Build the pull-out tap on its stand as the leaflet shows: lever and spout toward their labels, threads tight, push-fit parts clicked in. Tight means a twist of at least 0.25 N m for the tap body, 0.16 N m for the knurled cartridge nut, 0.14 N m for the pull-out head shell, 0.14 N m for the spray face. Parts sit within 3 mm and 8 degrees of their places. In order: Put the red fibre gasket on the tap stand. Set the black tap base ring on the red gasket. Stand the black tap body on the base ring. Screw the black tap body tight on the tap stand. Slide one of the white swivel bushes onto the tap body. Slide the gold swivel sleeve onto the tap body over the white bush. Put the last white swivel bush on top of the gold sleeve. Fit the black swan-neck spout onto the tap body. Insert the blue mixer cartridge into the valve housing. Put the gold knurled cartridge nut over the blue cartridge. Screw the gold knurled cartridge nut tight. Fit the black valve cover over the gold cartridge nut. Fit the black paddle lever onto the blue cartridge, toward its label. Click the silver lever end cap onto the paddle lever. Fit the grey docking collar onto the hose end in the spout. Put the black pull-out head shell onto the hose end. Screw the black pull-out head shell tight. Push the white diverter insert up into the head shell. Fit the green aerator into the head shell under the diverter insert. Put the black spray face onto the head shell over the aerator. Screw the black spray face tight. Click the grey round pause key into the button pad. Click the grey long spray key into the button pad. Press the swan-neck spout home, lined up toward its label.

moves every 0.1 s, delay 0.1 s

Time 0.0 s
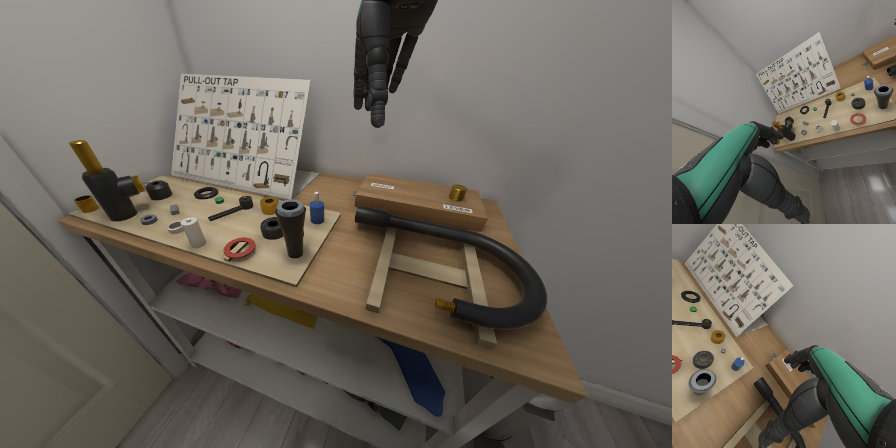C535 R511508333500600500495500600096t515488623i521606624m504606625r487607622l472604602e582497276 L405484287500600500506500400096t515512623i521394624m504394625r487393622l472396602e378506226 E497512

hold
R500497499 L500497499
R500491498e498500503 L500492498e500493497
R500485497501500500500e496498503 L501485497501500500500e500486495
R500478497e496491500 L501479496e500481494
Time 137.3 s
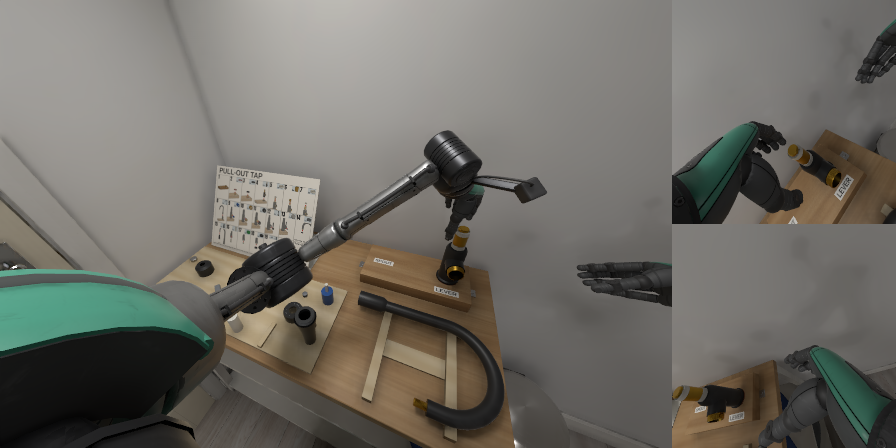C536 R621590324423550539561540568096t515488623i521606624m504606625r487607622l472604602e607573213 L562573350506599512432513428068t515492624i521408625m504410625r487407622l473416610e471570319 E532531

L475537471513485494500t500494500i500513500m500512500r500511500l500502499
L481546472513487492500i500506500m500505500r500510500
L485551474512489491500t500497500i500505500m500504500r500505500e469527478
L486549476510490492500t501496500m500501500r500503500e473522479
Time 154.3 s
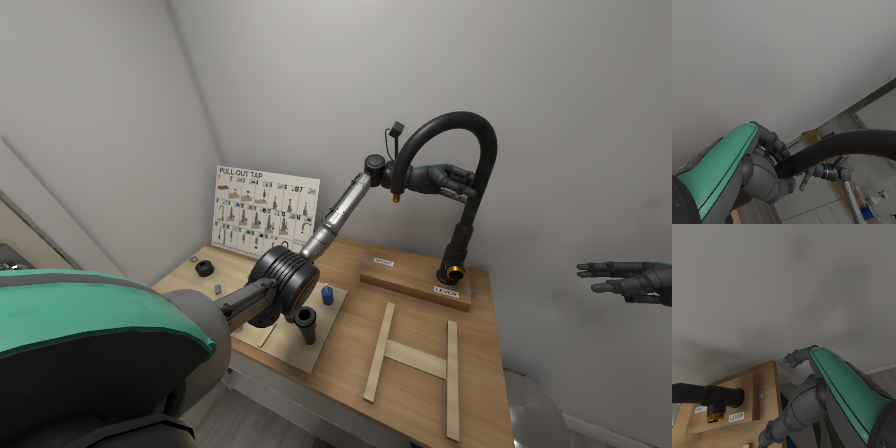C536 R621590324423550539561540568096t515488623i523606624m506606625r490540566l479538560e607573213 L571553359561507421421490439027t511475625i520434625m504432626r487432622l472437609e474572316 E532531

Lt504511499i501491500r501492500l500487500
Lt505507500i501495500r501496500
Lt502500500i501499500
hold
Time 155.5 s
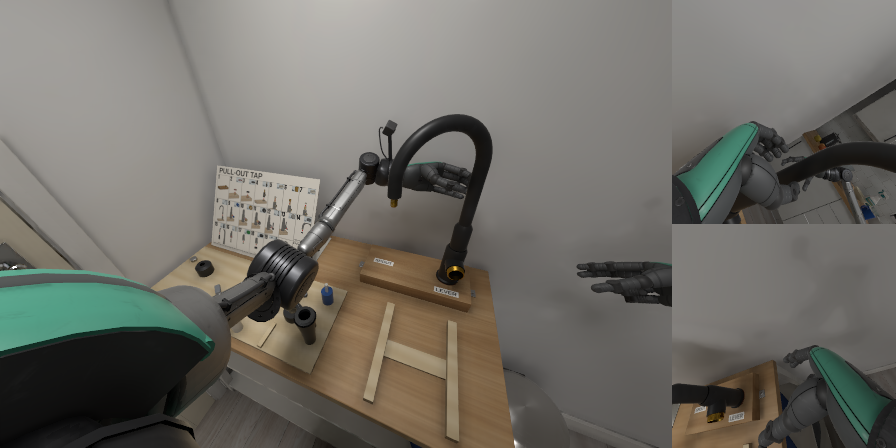C536 R621590324423550539561540568096t515488623i523606624m506606625r490540566l479539560e607573213 L567553365561506421421490439045t515483624i521424625m504423625r488423622l472422609e473569319 E532531

L489499514
L494499508
hold
hold
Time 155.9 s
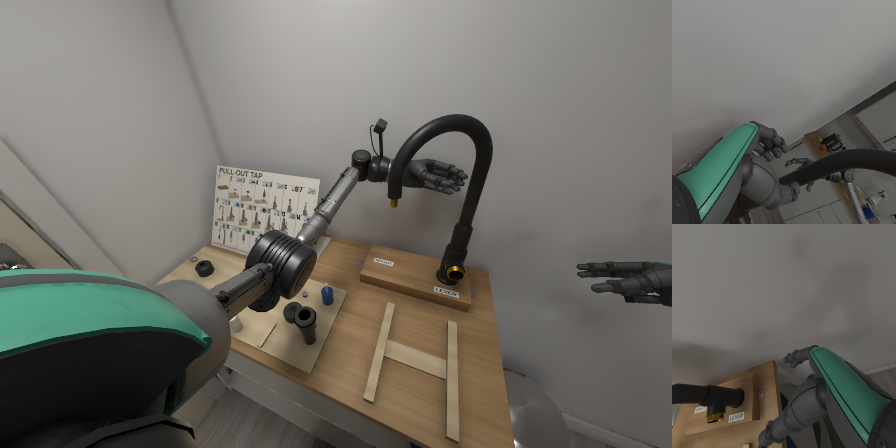C536 R621590324423550539561540568096t515488623i523606624m506606625r490540566l479539560e607573213 L564553368561506421421490439045t515483624i521424625m504423625r488423622l472422609e473566320 E532531

hold
Lt500503501i500496501m500499500r500502499
Lt500511502i501486502m501491501r500515493l501506500
Lt500521501i502479501m501481502r502533475l505526491
Lt501524498i502480498m502475500r502533457l507539470
Li502486497m502480499r504518456l505529457
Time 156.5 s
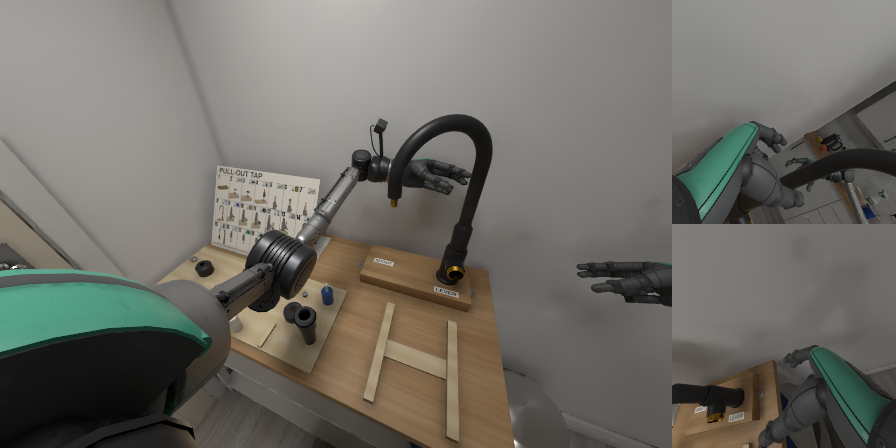C536 R621590324423550539561540568096t515488623i523606624m506606625r490540566l479539560e607573213 L564553368561506421421490439086t515504625i523401626m505404627r489456594l476451597e473566320 E532531

Lr501503475l502510464
Lt500503499r500500492l501500484
Lr500500496l501500495
Ll500499497
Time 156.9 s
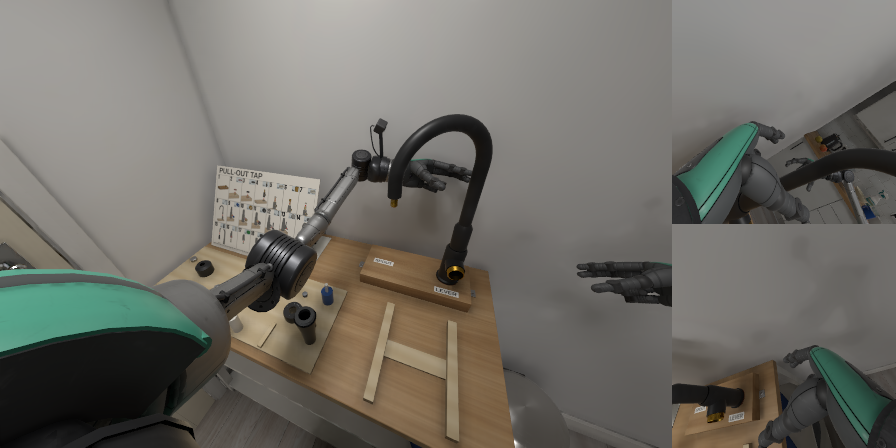C536 R621590324423550539561540568096t515488623i523606624m506606625r490540566l479539560e607573213 L564553368561507421421490439096t515512623i524395624m506393626r490460569l479462562e473566320 E532531

Ll500500498
Ll500499499
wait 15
Rt500503501i500494501m500497500 L490504500505501502500t500492502i500503501m500503500
Rt500508501i500489501m500492500 L480509499510502503500t500487501i500508501m500509499
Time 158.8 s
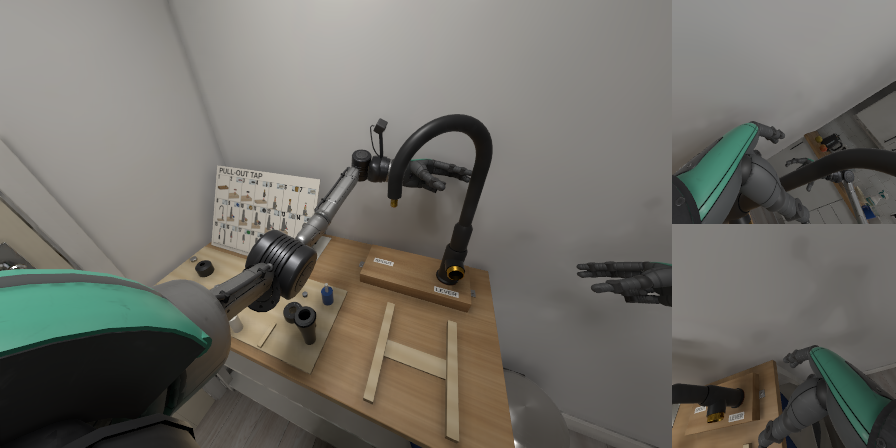C536 R621590324423550539561540568096t515488623i523606624m506606625r490540566l479539560e607573213 L564553368561506421421490439096t515512623i524395624m506393626r490460566l479461560e473566320 E532531

Rt500512501i500486501m500488500 L472514495514503504500t500485501i500511501m500512500
Rt500512500i501488500m500488500 L468517490517505506500t500489500i500511500m500511500
Rt500511500i501489500m500488500 L463520487521506507500t500489500i500510500m500512500e466514498
R499499501t500512500i500490500m500488500 L459523486524507508500t500488500i500510500m500512500
